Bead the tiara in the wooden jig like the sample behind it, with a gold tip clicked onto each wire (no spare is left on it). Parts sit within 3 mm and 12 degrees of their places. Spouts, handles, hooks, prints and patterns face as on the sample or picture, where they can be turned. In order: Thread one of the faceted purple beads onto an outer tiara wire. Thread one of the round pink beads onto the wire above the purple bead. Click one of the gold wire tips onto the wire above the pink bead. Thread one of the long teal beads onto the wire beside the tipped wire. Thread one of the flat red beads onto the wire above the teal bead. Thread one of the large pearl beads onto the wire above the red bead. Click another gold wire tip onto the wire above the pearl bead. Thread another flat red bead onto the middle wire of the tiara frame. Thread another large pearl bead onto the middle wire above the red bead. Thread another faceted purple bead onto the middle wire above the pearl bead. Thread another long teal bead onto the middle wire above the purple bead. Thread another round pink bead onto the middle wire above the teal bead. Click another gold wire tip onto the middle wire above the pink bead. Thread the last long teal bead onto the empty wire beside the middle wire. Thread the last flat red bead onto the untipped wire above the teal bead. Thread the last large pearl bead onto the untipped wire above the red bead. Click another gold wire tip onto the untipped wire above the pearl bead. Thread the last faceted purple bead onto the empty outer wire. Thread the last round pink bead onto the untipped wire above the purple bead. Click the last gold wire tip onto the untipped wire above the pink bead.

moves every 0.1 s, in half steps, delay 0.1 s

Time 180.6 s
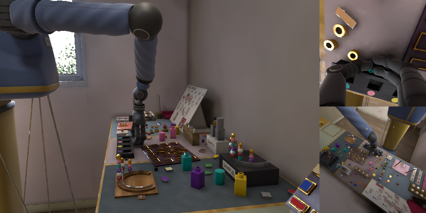C509 R462598559488599503540507409000t500488658i515510660m485511660e482460464

R506496494500488500500
R508498495500488500500
R508498498500488500500
R507498500500488500500
R504498500t500501500m500499500
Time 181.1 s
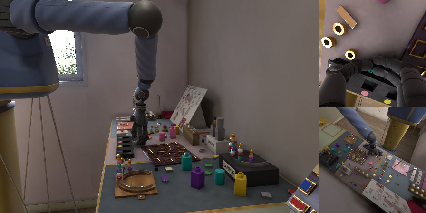C509 R465598558488599502550508414000t500488658i515510660m485511660e482458464

Rt500499500i500501500m500501500
Rt500497500i500503500m500502500
Rt500496500i500504500m500504500
Rt500495500i500505500m500505500
Rt500495500i500506500m500505500
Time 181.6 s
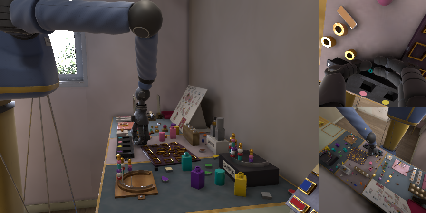C509 R465598558488599502551508414007t500484659i515513660m485515661e482458464

hold
hold
hold
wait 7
R493498500499508495500
R488498500500518488500
